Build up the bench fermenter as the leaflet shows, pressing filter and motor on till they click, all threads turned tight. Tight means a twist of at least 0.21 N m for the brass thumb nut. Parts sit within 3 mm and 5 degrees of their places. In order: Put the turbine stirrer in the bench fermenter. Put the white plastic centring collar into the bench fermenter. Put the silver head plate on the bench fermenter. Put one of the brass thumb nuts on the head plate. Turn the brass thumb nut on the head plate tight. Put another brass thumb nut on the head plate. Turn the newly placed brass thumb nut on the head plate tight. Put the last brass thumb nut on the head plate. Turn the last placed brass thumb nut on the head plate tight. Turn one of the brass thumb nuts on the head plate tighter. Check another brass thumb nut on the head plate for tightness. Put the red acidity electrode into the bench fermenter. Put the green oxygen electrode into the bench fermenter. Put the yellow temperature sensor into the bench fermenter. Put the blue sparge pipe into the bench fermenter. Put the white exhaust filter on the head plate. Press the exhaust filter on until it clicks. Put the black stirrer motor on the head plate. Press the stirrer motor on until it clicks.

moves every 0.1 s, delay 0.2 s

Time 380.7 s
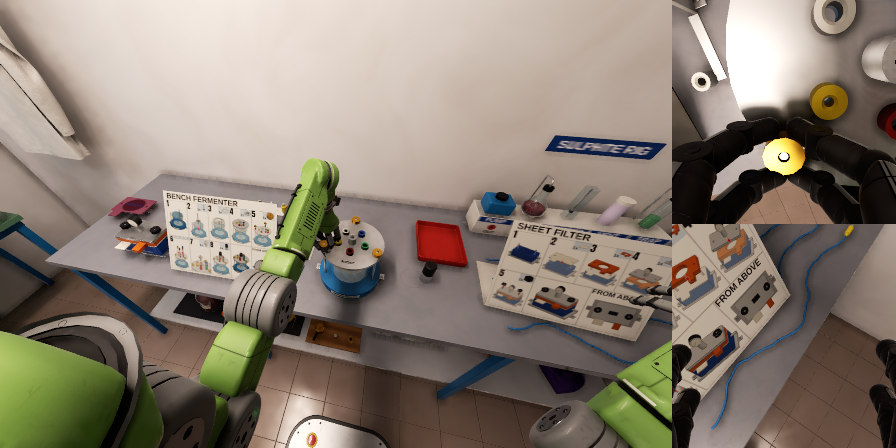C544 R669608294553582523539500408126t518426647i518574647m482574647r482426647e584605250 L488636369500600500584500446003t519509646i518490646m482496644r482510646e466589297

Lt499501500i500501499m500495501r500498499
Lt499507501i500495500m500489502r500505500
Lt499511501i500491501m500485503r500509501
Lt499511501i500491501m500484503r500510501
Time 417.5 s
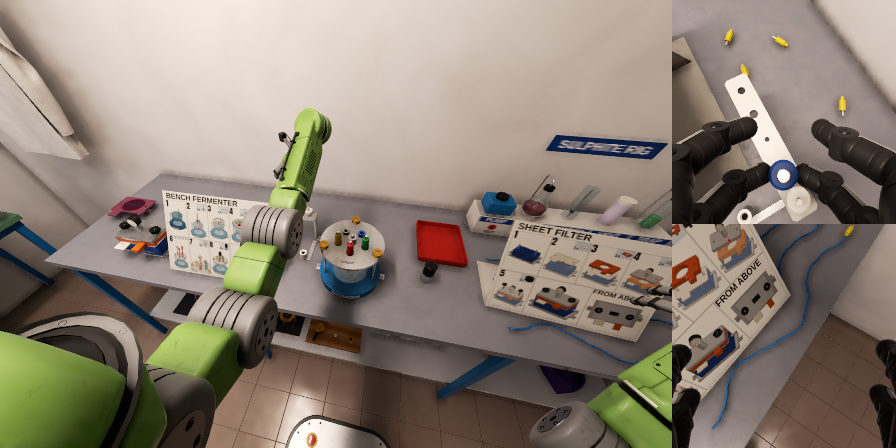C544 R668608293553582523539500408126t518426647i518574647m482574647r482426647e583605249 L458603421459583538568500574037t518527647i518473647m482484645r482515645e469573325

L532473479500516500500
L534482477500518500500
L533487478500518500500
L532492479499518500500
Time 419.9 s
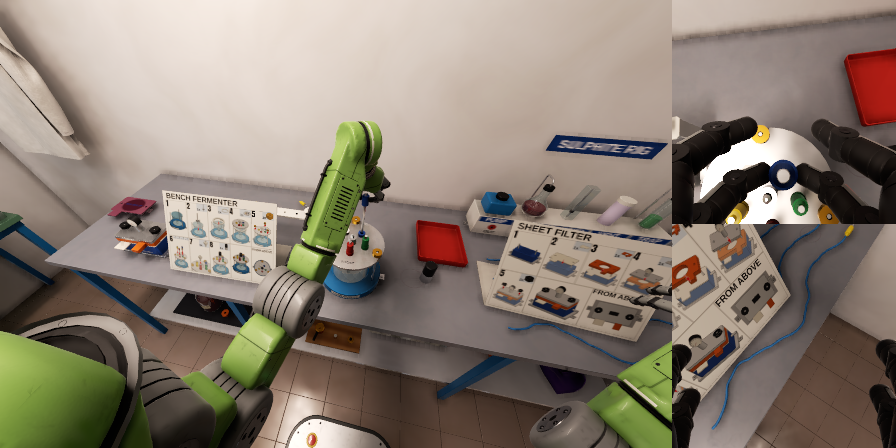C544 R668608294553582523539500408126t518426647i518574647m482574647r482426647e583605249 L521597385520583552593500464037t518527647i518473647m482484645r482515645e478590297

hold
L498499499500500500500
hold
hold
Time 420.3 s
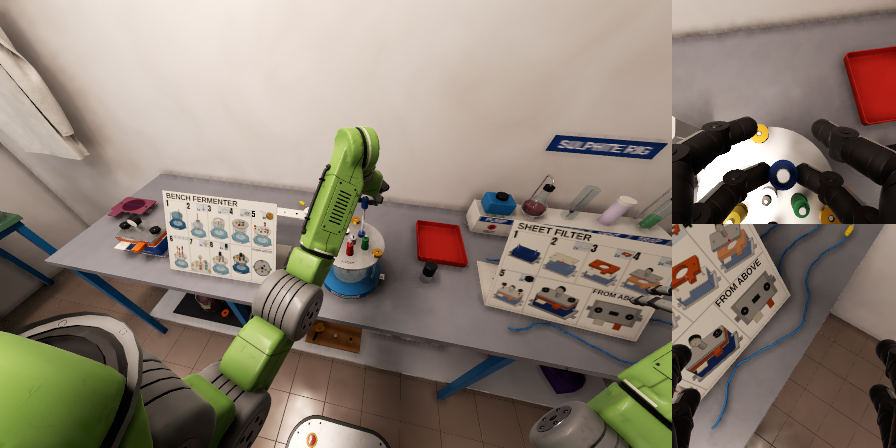C544 R668608294553582523539500408126t518426647i518574647m482574647r482426647e583605250 L521600385521583552593500464037t518527647i518473647m482484645r482515645e477592297

hold
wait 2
L499508499
L500517499
L500527499
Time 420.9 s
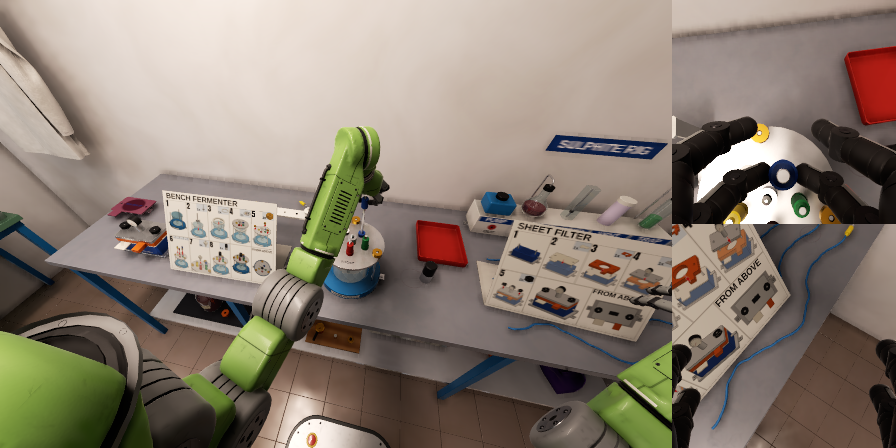C544 R668608294553582523539500408126t518426647i518574647m482574647r482426647e583605250 L521600385520583552593500464037t518527647i518473647m482484645r482515645e477591297

L500532499
L499536499
L499536499
L498532499
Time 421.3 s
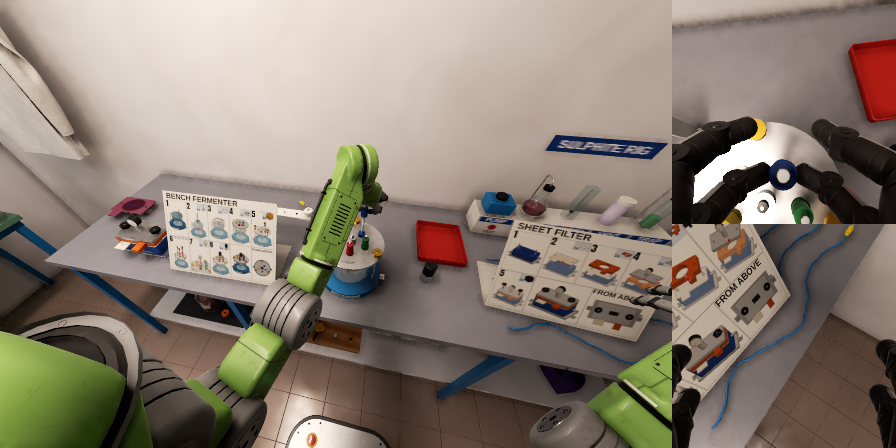C544 R668608294553582523539500408126t518426647i518574647m482574647r482426647e583605250 L521612385520583552593500464037t518527647i518473647m482484645r482515645e476600294

L499526499
L499519499
L499514498
L498508498
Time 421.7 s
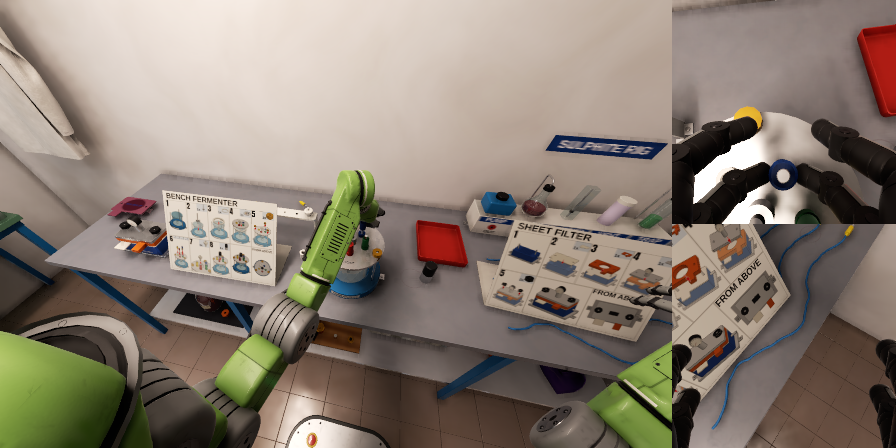C544 R668608294553582523539500408126t518426647i518574647m482574647r482426647e583605250 L521625385520583552593500464037t518527647i518473647m482484645r482515645e475606291

hold
hold
Lm500508497r500492497
Lm500501500r500499500
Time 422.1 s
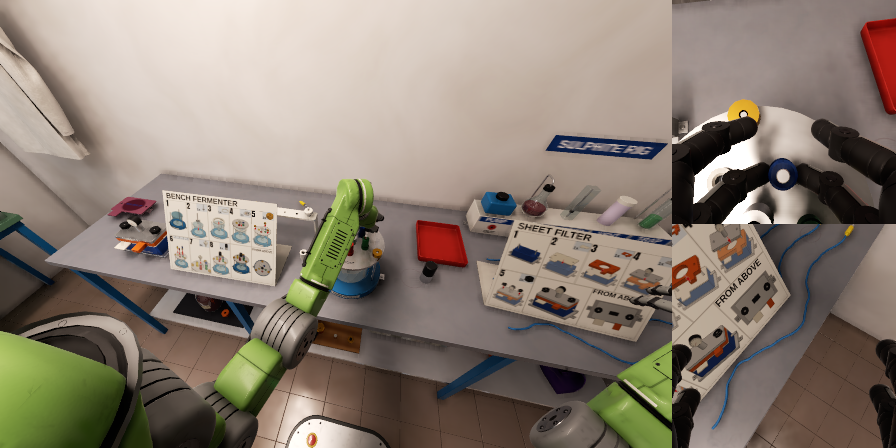C544 R668608294553582523539500408126t518426647i518574647m482574647r482426647e583605250 L521628385520583552593500464037t518527647i518473647m482484645r482515645e474608291

Lt500501500i500499500m500499500r500501500
Lt500502500i500498500m500499500r500502500
Lt500503500i500497500m500498500r500502500
Lt500504500i500496500m500498500r500503500
Lm500490500r500509500
Lt500501500i500499500m500490501r500511501
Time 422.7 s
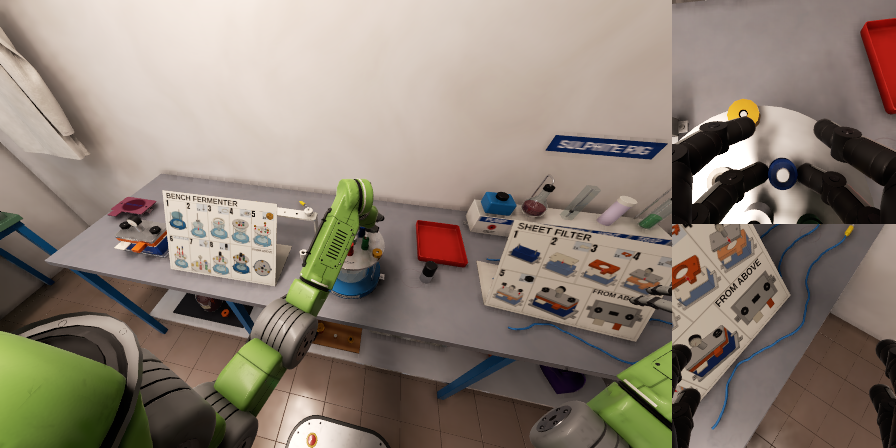C544 R668608294553582523539500408126t518426647i518574647m482574647r482426647e583605250 L521628385520583552593500464043t518530647i518470647m482481646r482518646e474608291

Lt500499500
Li500501500
L499494500m500498500
L499485500
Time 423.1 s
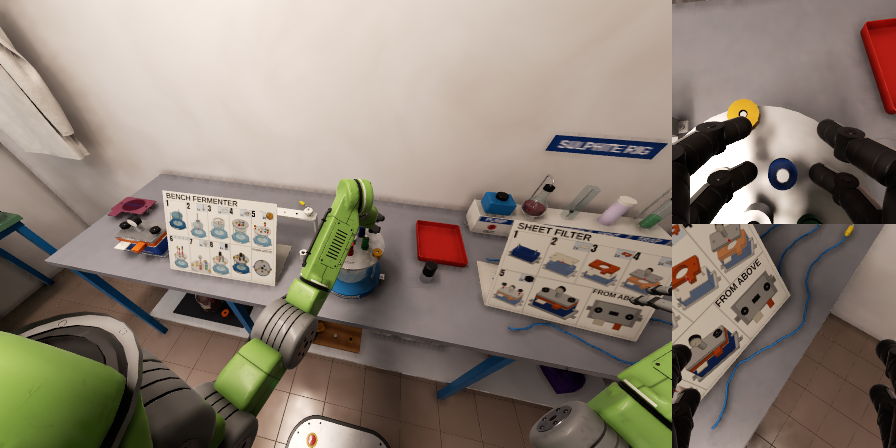C544 R668608294553582523539500408126t518426647i518574647m482574647r482426647e583605250 L521628385520583552593500464045t518530647i518469647m482472647r482529646e474608291

L496473502500499500500r500501500
L491463506499498501500
L479466515496496501500
L465480527493492502500
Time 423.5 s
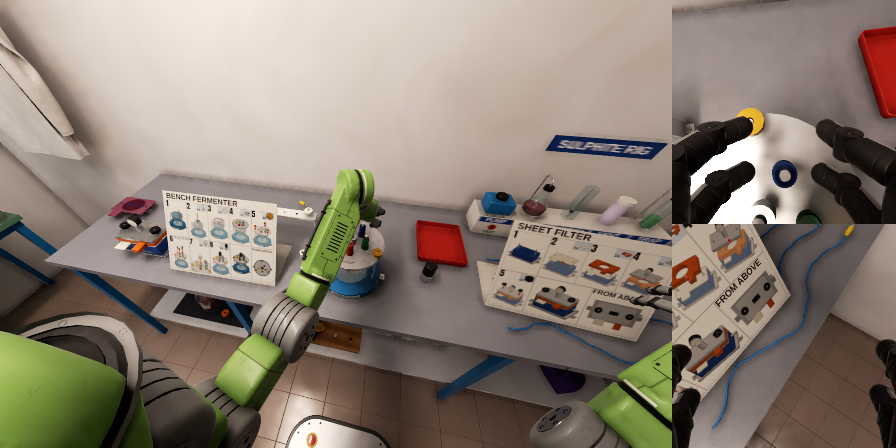C544 R668608294553582523539500408126t518426647i518574647m482574647r482426647e583605250 L520618386519583552594500465044t518530647i518470647m482470647r482529647e475602294

L455497535491490503500
L452509537491490502500
L452516536492490502500
L453520534493490502500
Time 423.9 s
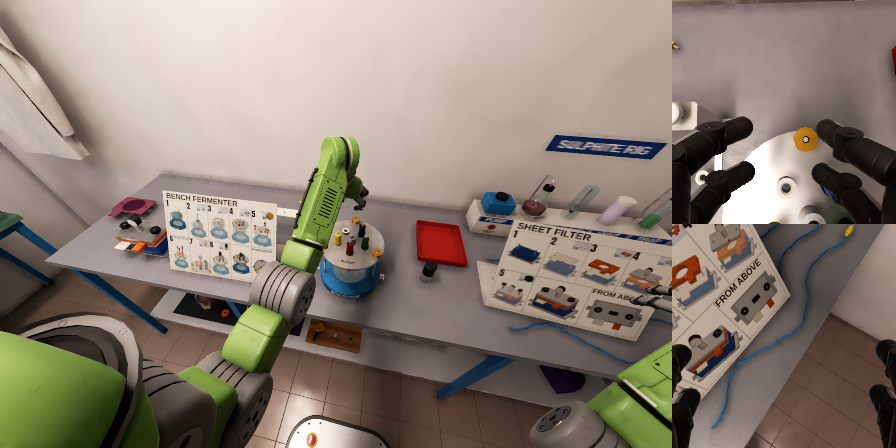C544 R668608294553582523539500408126t518426647i518574647m482574647r482426647e583605250 L503615400511590543597499477044t518530647i518470647m482470647r482530647e472591307

L453523533493491501500
L454526532493492501500
L456527529494492501500
L462528525495493501500
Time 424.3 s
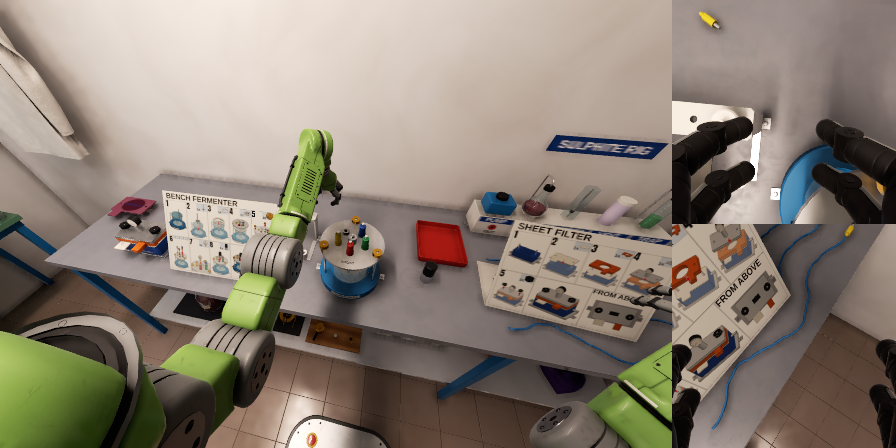C544 R668608293553582523539500408126t518426647i518574647m482574647r482426647e583605249 L483625414504595532600500490044t518530647i518470647m482470647r482530647e466584320

L472528517497495500500
L486526508
L496523501
L500518499
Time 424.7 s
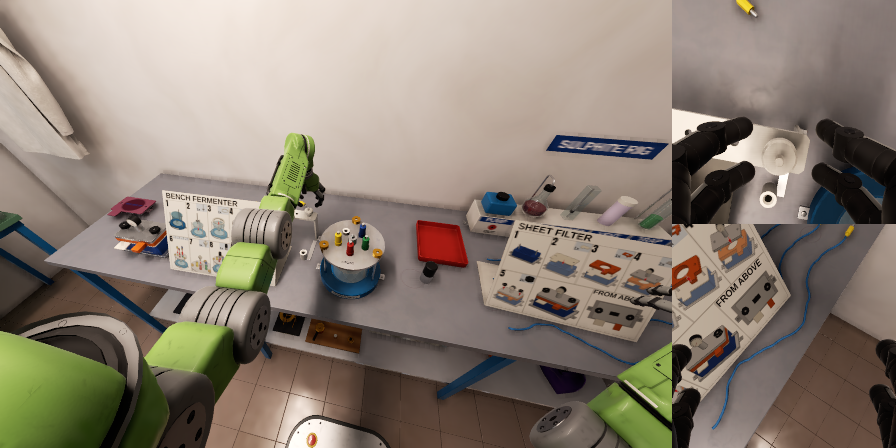C544 R669608293553582523539500408126t518426647i518574647m482574647r482426647e584605249 L471637421501596526600500498044t518530647i518470647m482470647r482530647e462580327

L500512498
hold
hold
L499500499
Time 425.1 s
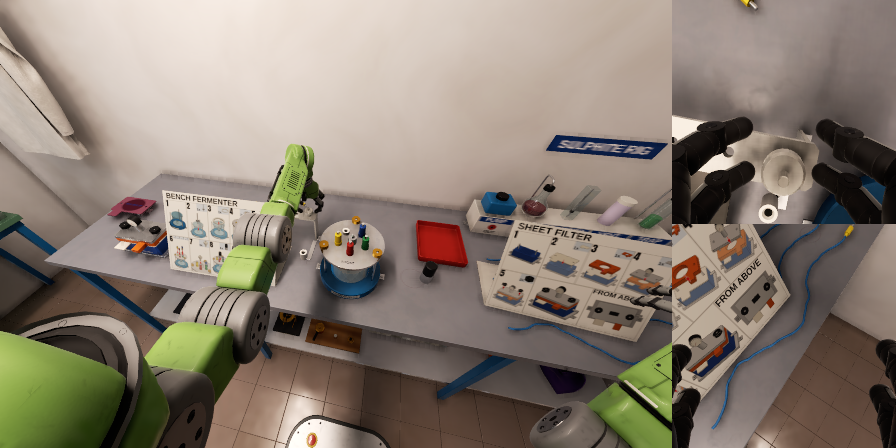C544 R668608293553582523539500408126t518426647i518574647m482574647r482426647e583605249 L471642422501596527600500498044t518530647i518470647m482470647r482530647e462583328

hold
hold
Lm500509502r500491502
Lm500514498r500486498
Lm500515497r500485497
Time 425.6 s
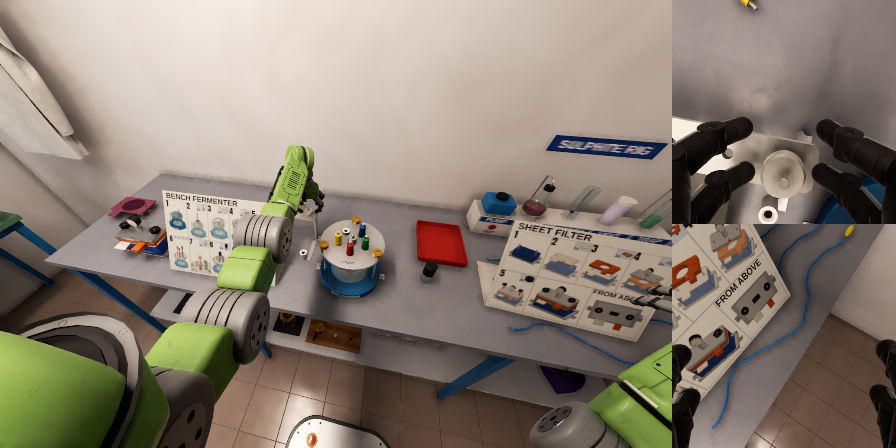C544 R668608293553582523539500408126t518426647i518574647m482574647r482426647e583605249 L471642422501596527600500498044t518530647i518470647m482472647r482529647e462583327

Lm500517495r500483495
Lm500517494r500483494
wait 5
L499492498
L500484498
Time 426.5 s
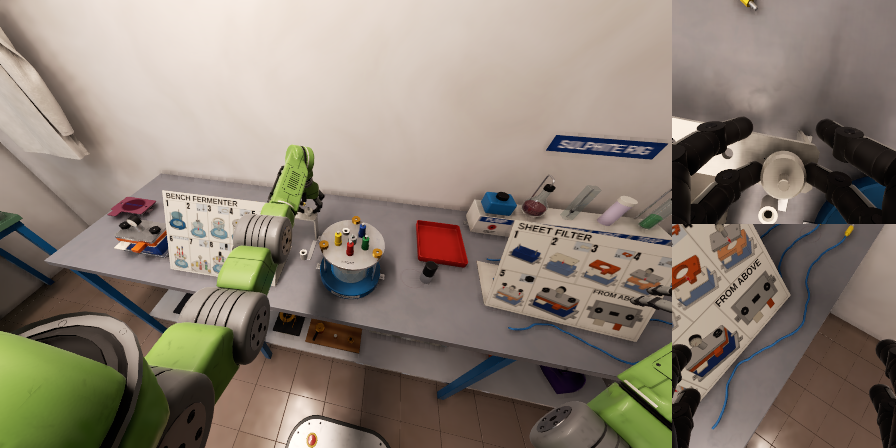C544 R668608293553582523539500408126t518426647i518574647m482574647r482426647e583605249 L471642422501596527600500498044t518530647i518470647m482478647r482522647e462583327

L504474495500498500500
L509469489500496500500
L518468480500492500500
L528471472500488500500
